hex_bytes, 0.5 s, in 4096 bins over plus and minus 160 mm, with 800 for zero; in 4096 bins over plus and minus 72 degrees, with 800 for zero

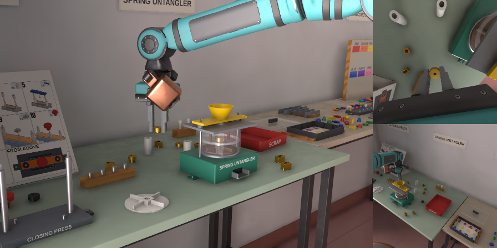R -72 272 1124, 1 100 0, 98 -1 -21, 24. Camera 396, 0 23 97, 100 -2 0

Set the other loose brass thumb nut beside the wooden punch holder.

7F07AABEB8037FDA72DAB
